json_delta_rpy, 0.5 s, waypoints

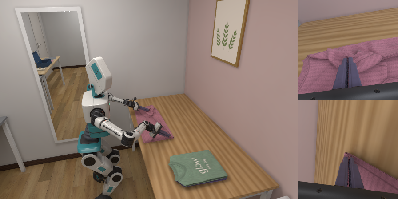R 627 -226 31, 82 1 -58, -58 0 -82, 4. L 549 271 44, 88 0 -47, 0 -100 0, 4. Base. Camera 173 -1545 1050, 19 88 -43, 97 -23 -3

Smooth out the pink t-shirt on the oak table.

{"right": {"position": {"x": 1.6, "y": 0.1, "z": 9.0}, "rotation": {"roll": 0.2, "pitch": 4.0, "yaw": 0.1}, "grip": 0.01}, "left": {"position": {"x": 5.7, "y": -0.6, "z": 38.7}, "rotation": {"roll": 0.1, "pitch": 0.8, "yaw": 0.1}, "grip": 0.01}, "base": {"forward": 0.1, "left": 0.0, "turn_left": 0.0}}
